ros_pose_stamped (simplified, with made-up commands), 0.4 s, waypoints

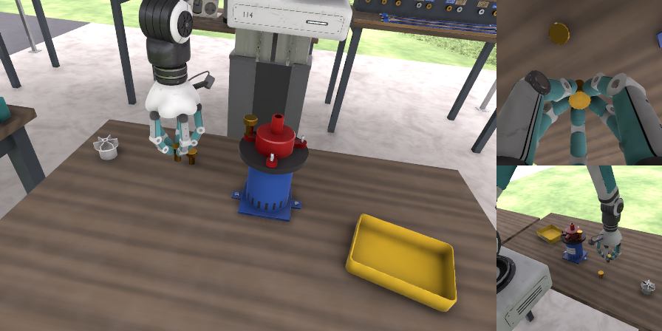R 525 -124 95, -1 0 -100, 99 12 -1, 21, tips 0 -18 145, 18 -4 145, 10 16 146, -12 14 146, -16 -7 145. Base. Camera 1047 107 475, -79 -11 -60, -19 98 7
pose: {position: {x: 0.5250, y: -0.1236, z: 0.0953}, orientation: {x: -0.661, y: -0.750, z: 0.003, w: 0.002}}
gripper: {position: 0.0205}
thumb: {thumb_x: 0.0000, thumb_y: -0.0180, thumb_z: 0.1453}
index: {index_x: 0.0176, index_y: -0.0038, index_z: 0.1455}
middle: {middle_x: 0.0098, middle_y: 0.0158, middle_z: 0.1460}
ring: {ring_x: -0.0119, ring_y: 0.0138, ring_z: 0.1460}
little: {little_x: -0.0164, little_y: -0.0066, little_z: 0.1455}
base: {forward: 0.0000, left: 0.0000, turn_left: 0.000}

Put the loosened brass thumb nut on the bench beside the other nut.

pose: {position: {x: 0.5245, y: -0.1234, z: 0.0479}, orientation: {x: -0.672, y: -0.741, z: 0.001, w: 0.000}}
gripper: {position: 0.0059}
thumb: {thumb_x: 0.0000, thumb_y: -0.0015, thumb_z: 0.1354}
index: {index_x: -0.0074, index_y: 0.0021, index_z: 0.1285}
middle: {middle_x: -0.0065, middle_y: -0.0051, middle_z: 0.1291}
ring: {ring_x: 0.0055, ring_y: -0.0056, ring_z: 0.1290}
little: {little_x: 0.0056, little_y: 0.0025, little_z: 0.1305}
base: {forward: 0.0000, left: -0.0001, turn_left: 0.000}
